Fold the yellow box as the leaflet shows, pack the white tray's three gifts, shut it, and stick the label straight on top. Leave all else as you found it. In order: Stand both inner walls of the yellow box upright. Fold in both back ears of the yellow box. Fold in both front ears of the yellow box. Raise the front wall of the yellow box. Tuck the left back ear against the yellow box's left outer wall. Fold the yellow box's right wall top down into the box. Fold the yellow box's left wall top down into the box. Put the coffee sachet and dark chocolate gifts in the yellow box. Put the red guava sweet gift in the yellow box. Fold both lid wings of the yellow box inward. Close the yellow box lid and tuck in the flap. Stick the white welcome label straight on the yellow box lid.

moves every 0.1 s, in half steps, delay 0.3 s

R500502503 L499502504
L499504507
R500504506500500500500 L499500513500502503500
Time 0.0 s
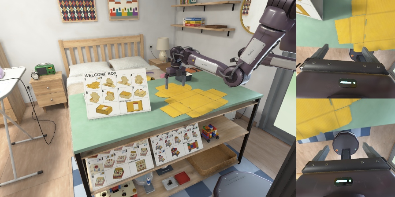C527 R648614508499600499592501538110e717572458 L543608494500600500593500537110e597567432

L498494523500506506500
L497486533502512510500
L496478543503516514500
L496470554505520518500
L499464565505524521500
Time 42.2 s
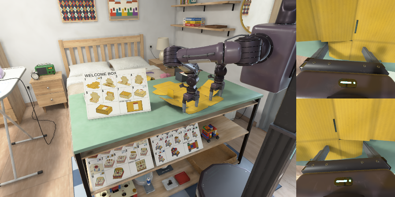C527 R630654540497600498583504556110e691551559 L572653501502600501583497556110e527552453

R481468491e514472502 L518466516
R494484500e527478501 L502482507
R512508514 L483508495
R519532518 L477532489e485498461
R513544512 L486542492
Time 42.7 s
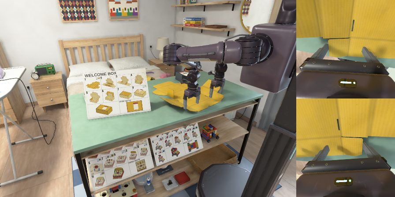C527 R629646539497600498583504556110e692547560 L573646501503600502583497556110e527549453

R500534503500500500500 L497534503
R489518498 L506518508
R483508492 L513508512
R484502491 L515502514
R486486495 L513488512
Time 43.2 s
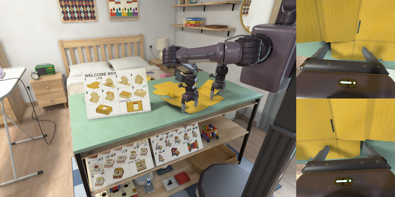C527 R631653541495600497582506556110e695550559 L571653500505600503583494556110e526551449

R481470494497500503500 L513470515503500497500
R476456488492500512500 L520456519508500488500
R468450481486498520489 L529448525515500478489
R460450476481498529500e566478494 L538450530520502472500e477478437
R455456472477500533467 L542456534523502467467
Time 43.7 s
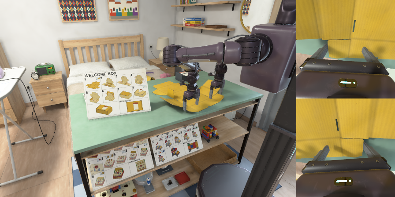C527 R629648539495600497583506556110e693549560 L573648501505600503582495556110e526550452

R463466479476500532500 L533466529522500465500
R465476481477500530460 L531476526522500468465
R468492484482500527473 L526492522519500474500
R473512485486500520468 L523510519514500480472
R476528488492500512500 L519528518507500487500
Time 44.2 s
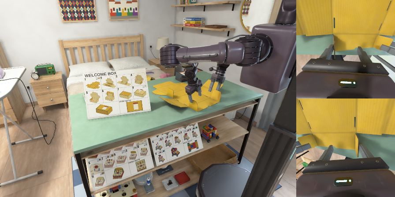C527 R620636533470593479577536552075e705546558 L582636508530593520577464552071e522548440

R478538491 L516538518
R484548493 L512548514
R489552498e500512497 L507552510e501512499
R490548496 L507548507
R491538495 L507536507
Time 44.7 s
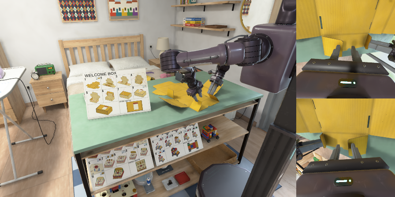C527 R613640529459587472572550549036e707551557 L588640512542587528572450549036e522553437

R496510499 L502510504
R502476504 L494476500499500501500
R512444514504500493500 L483446492495500509500
R525430518511496483540 L470430488491504516514
R524440503519476477540e488442510 L451438509491526516500e492438506
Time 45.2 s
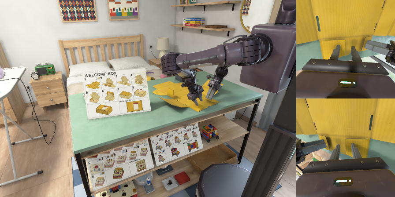C527 R612647528459587472572550549036e703555557 L590647513542587528572450549036e524557440

R515458487523456475540e451442514 L439456533495550514500
R499480480523446478540 L445478547505560513500
R484496479522440485540 L462496549517560511500
R477504478521436492540 L473504549524560512500
R471506478520434497534 L478506553527558512500
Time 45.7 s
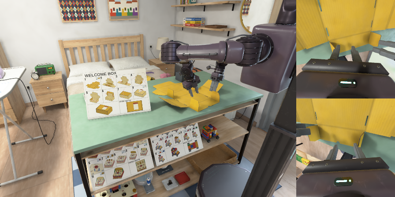C527 R617631527479596480565529570058e699544560 L579630515535593515587462530036e523545444

R465508478517434499500 L479508557529558513500
R461512480516436498500e426474485 L479510560529560513500e505478515
R461514480516436498500 L478512562527560512500e506476517
R460514481517436499500 L476512560527558512500e505480513
R463514481517436499500 L479516554527558512500e503484508
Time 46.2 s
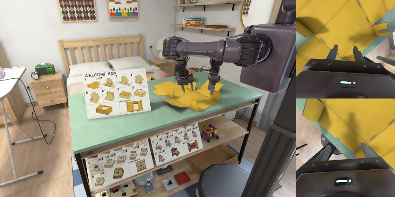C527 R609632520493599490512511599105e676539559 L572631529533593518591473470050e526542454

R465516481517438499500 L483518550527556512500e503488506
R463524481514450500500 L486532550522542509500e505500510
R461534480508466500500 L489550550511524505500e513510518
R468548484503482500500 L494562538506510503500e509518511
R477552489 L498558526
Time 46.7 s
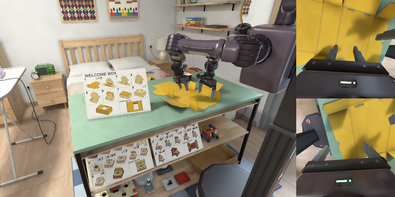C527 R599635515496600503454495588110e656535553 L567634544535591523562496422050e532540464

R489534495500500500500 L498538514
L499516507
R499504501
hold
hold
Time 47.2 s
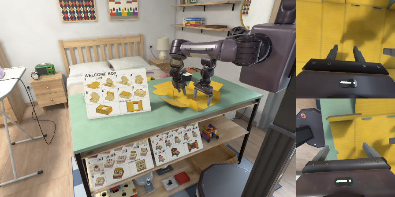C527 R593644511496600506443493582110e646540547 L567645550535590524556500417050e538547472

hold
R497522503499502499500 L497522506
R499540501497502497500 L499536504497502500500
R497542503 L500536503
R496534504 L497528506500500500500
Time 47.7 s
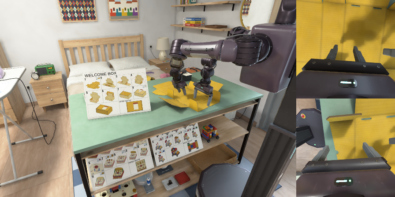C527 R593645511496600506444493582110e646540547 L567646550535590524557500418050e538547471

R497526506 L499524504
R496518507 L497520506
R493512510 L499518507
R489508514 L497522506
R486508520 L497526506
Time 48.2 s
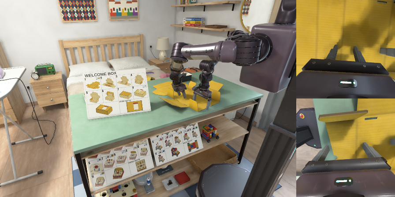C527 R593653512497600505444495583110e645546546 L567652550535591524556500417049e540551473

R485508522 L497530506
R488506519
R491506516
R492504514
R492502512
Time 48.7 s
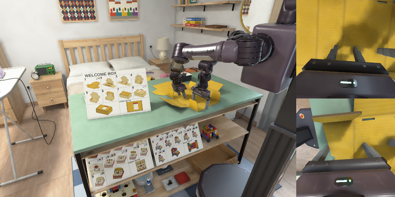C527 R591654514498600504444496583110e644546545 L567652550535590525556501417049e541552473

hold
L500530503
R493502510
hold
R492502512
R489500514
R488498519
R488492519
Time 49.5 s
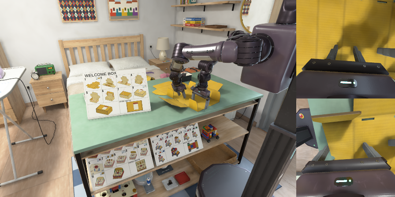C527 R591653514498600504444495583110e644546545 L567652550535590525556500417049e541552473

R489486517
R488478519
R486472520
R484470523e507462507
R485474522e503462506
